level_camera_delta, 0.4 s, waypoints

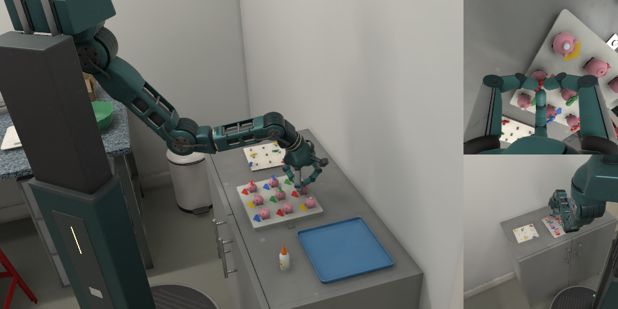R 123 900 1206, 3 100 -2, -97 2 -25, 11, tips 0 -14 136, 12 7 136, -12 7 136. Base. Camera 943, -6 53 84, 99 11 0

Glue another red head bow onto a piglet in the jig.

R499502501500500500498t500501499i499498500m501498500 B500500500
